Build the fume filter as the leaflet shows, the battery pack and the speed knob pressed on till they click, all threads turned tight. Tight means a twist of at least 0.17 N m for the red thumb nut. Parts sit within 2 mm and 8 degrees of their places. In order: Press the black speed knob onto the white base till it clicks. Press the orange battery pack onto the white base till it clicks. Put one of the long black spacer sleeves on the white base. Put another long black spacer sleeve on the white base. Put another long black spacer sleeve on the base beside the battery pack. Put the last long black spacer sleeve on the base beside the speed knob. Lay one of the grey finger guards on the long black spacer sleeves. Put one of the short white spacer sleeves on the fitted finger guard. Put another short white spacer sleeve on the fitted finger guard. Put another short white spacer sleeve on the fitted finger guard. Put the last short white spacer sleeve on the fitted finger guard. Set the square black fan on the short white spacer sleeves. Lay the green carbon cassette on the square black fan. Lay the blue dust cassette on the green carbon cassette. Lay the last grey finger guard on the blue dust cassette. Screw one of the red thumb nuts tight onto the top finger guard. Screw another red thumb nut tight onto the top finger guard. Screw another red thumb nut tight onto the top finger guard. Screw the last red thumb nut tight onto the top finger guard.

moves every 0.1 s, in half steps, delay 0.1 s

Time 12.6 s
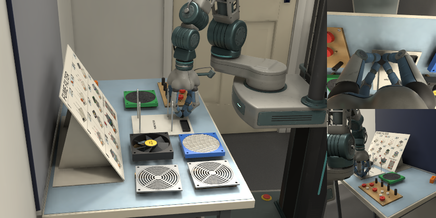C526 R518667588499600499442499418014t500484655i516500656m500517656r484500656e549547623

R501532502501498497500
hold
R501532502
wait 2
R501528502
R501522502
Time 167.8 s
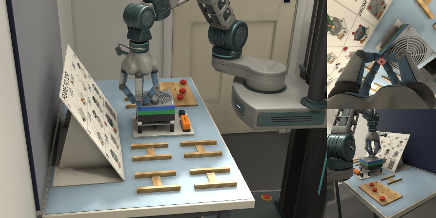C526 R483643559499600500599501489018t500482657i518500657m500519657r481500657e532560608

R500502500500622500500i488501494r512501494
R500502500500622500500i488501494r512501495
R499504498500622500500i488501494r512501494
R500502500500622500500i488501494r512501494
R500502500500622500500i488502494r512502494
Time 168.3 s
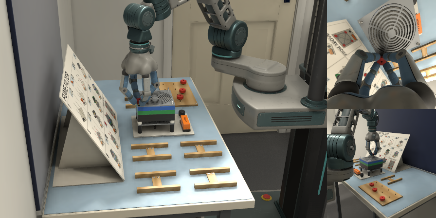C526 R483643559499600501533501406017t500482657i518500657m500519657r481500657e532560608

R499502498500622500500i488502495r512502495e502504503
R500502500498622501500i488502495r512502495
R500502500498622501500i488502495r512502495
R499504498499622498500i488502494m501482491r512502494
R499504498499622498500i488502494m501482491r512502494
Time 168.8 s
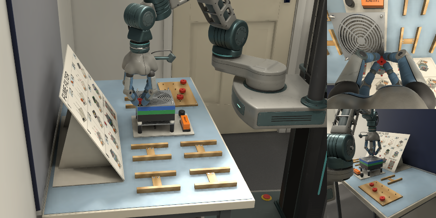C526 R483643559499600500429500429018t500482657i518500657m500519657r481500657e532559608

R500502500500622500500i488502494m501482491r512502494
R500502500500622500500i488502494m501482491r512502494e501502502
R499504498500622500500i488502494m501482491r512502494
R500502500498622501500i489502494r512502494
R500504500500622500500i488502494r512502494
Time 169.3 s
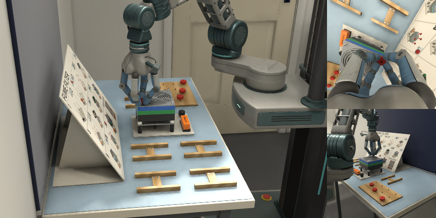C526 R483643559500600500406500533018t500482657i518500657m500519657r481500657e532559608

R500504500500622500500i489502494r512502494e501504502
R499502498500622500500i488502495r512502495
R500502500498622501500i489502495r512502495
R500504500500620500500i488502495r512502495
R500504500500622500500i488502494m501481490r512502494
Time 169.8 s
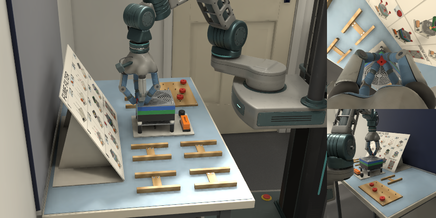C526 R483643558500600500489500599018t500482657i519500657m500519657r481500657e532559608

R500504500500616500500t500508496i491501496m501486493r509501496
R500504500500580500500t500503499i497500499m500495498r503500499
R500504500500538500500t500499500i501500500m500501500r499500500
Rt500497500i503500500m500503500r497500500
R500502500500490500500t500495500i505500500m500505500r495500500
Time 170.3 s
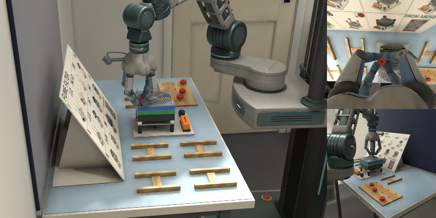C526 R483643558500600500557500582020t500481657i520500657m500520658r480500657e532558608

R500502500500446500500e503506505
R501500502500402500500
R501500502500382500500t500498500r498500500
R500500500500378500500t500498500i501500500m500501500
R499500498500378500500i501500500
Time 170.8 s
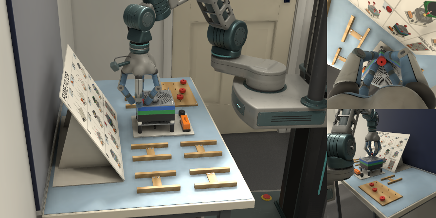C526 R483644559500600500501500600029t500477657i524500657m500525658r476500657e532559608

R498498501500378500500e498506501
R500500500500378500500
R501500502500378500500
R500500500500378500500
R499500498502378499500
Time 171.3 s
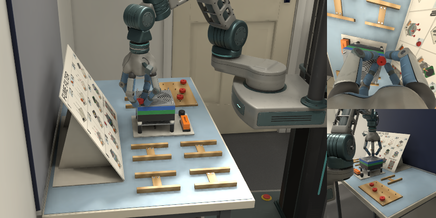C526 R483644559500600500406500533031t500475657i525500657m500525658r475500657e532559608

R500500500502378499500
R500500500500380500500e502506503
R500500500500380500500
R500498500500378500500
R500500500500378500500
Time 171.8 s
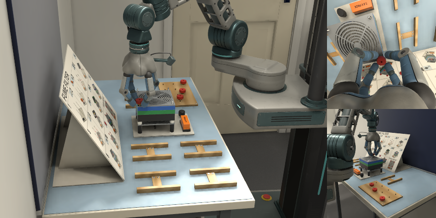C526 R483644559500600500429500430031t500475657i525500657m500525658r475500657e532560608

R500500500500378500500
R500500500500378500500
R500500500501378502500e503504501
R500500500501378502500
R501500502500378500500
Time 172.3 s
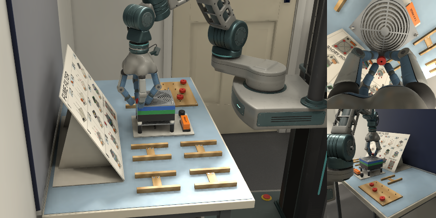C526 R483644558500600500533500406031t500475657i525500657m500525658r475500657e532560608

R500500500502378499500
R500500500503380501500
R500500500500380500500e502506503
R500500500500378500500
R501500502500378500500
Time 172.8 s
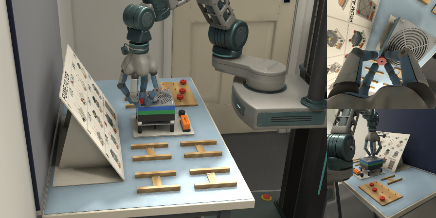C526 R483644559500600500599500488031t500475657i525500657m500525658r475500657e532560608

R502500499500384500500t500504500i495500500m500495500r505500500
R500500500500420500500
R498500501500462500500t500504500i495500500m500495500
R500500500500488500500t500504500i495500500m500495500r505500500
Rt500504501i499500500m500499500r500500499
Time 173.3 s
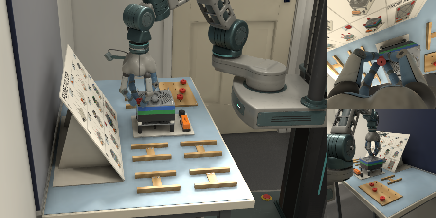C526 R483644559500600500583500556024t500479657i521500658m500521658r479500658e532560608

Rt500501500i498500499m500497499r502500499
R500500500500500500500t500503498i492500496m500492496r508500496
R500500500500508500500t500507495i486500493m500486493r514500494
R500500500500550500500t500509495i484500492m500483492r516500493
R500500500500594500500m500484492
R500498500500616500500e502504503
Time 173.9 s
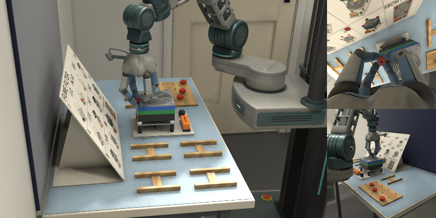C526 R483644559500600500590500544020t500480657i519500657m500520657r480500657e532560608

R500498500500622500500
R500498500500622500500
R500498500500622500500
R500498500501622502500
R500498500501622502500e501502497
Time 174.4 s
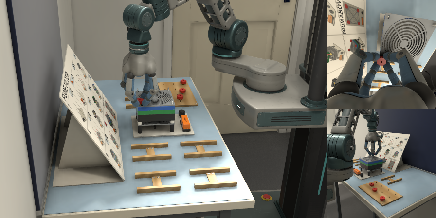C526 R483644559500600500580500440020t500481657i519500657m500519657r481500657e532560608

R500498500500622500500
R500498500498622501500
R500498500500622500500
R500498500500622500500
R500498500500622500500e501504502
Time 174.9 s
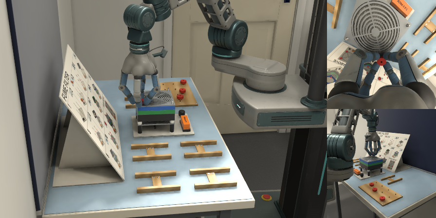C526 R483644559499600500492500400020t500480657i519500657m500519657r481500657e532560608

R500498500498622501500
R500498500498622501500
R500498500500622500500
R500498500500622500500
R500498500498622501500
